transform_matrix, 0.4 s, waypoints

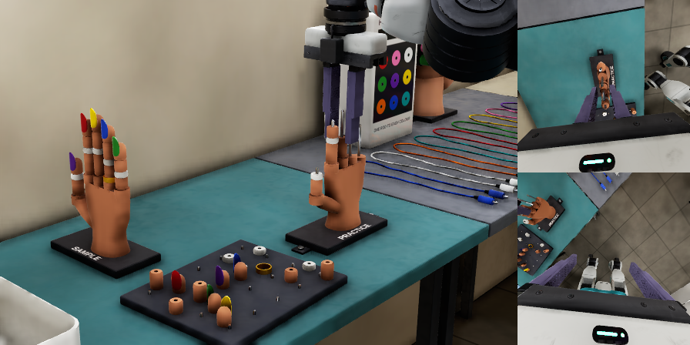R 370 45 348, 0 0 -100, -1 -100 0, 128. L 481 361 176, 0 0 -100, -61 -79 0, 30. Camera -824 390 553, 94 8 -32, 8 -100 0
right matrix: 1.000 -0.007 0.002 0.370 -0.007 -1.000 0.002 0.045 0.002 -0.002 -1.000 0.348; gripper: 0.128
left matrix: 0.794 -0.608 -0.001 0.481 -0.608 -0.794 0.002 0.361 -0.002 -0.001 -1.000 0.176; gripper: 0.030

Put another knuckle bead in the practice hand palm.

left matrix: 0.785 -0.619 -0.001 0.457 -0.619 -0.785 0.000 0.367 -0.001 0.001 -1.000 0.232
